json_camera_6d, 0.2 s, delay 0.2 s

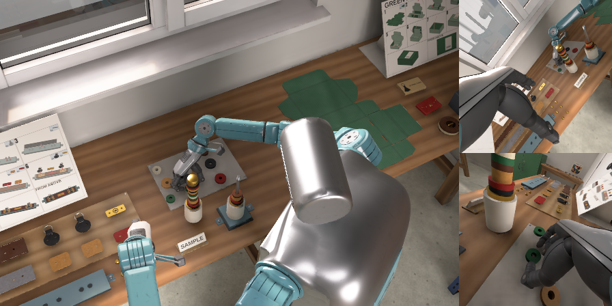R -133 117 1823, 13 81 57, -88 36 -31, 22, tips 17 21 107, 17 73 107, 6 44 74. L -201 236 1306, -5 59 81, 22 79 -57, 96, tips 15 12 123, 21 -106 124, 4 -106 125. Base. Camera 1558, 4 -59 -81
{"right": {"position": [-0.133, 0.117, 1.823], "rotation": [0.455, 0.462, -0.761, -0.881, 0.361, -0.307], "gripper": 0.022, "thumb": [0.017, 0.021, 0.107], "index": [0.017, 0.073, 0.107], "middle": [0.006, 0.044, 0.074]}, "left": {"position": [-0.201, 0.236, 1.306], "rotation": [0.974, -0.154, 0.169, 0.224, 0.794, -0.566], "gripper": 0.096, "thumb": [0.015, 0.012, 0.123], "index": [0.021, -0.106, 0.124], "middle": [0.004, -0.106, 0.125]}, "base": [0.000, 0.000, 0.000]}

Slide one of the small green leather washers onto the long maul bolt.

{"right": {"position": [-0.133, 0.120, 1.828], "rotation": [0.454, 0.467, -0.758, -0.881, 0.360, -0.307], "gripper": 0.018, "thumb": [0.017, 0.025, 0.106], "index": [0.017, 0.069, 0.107], "middle": [0.006, 0.044, 0.074]}, "left": {"position": [-0.201, 0.236, 1.306], "rotation": [0.974, -0.155, 0.168, 0.224, 0.794, -0.566], "gripper": 0.096, "thumb": [0.015, 0.012, 0.123], "index": [0.021, -0.106, 0.124], "middle": [0.004, -0.106, 0.125]}, "base": [0.000, 0.000, 0.000]}
